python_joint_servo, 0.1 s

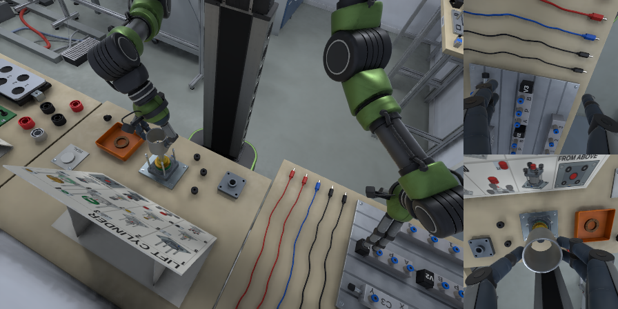R joints -20 4 98 34 -85 118, 471 -20 175, -1 -3 -100, -10 -99 3, 48, tips 0 -32 145, 12 33 146, -12 34 147. L joints 41 32 51 -27 -113 -45, 442 594 139, 0 0 -100, -100 0 0, 126, tips 0 75 145, 12 -74 147, -12 -74 147. Torso joints 845. Base. Camera 807 267 726, -56 -12 -82, -35 93 10
right.servo_j([-0.341, 0.067, 1.717, 0.596, -1.479, 2.052])
right.gripper.move(0.048)
right.move_thumb(0.000, -0.032, 0.145)
right.move_index(0.012, 0.033, 0.146)
right.move_middle(-0.012, 0.034, 0.147)
left.servo_j([0.712, 0.566, 0.891, -0.475, -1.979, -0.785])
left.gripper.move(0.126)
left.move_thumb(0.000, 0.075, 0.145)
left.move_index(0.012, -0.074, 0.147)
left.move_middle(-0.012, -0.074, 0.147)
torso.move(0.845)
base.move(0.000, 0.000, 0.000)

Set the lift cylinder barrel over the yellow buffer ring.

right.servo_j([-0.341, 0.060, 1.621, 0.609, -1.391, 1.990])
right.gripper.move(0.033)
right.move_thumb(0.000, -0.016, 0.141)
right.move_index(0.012, 0.019, 0.143)
right.move_middle(-0.012, 0.019, 0.144)
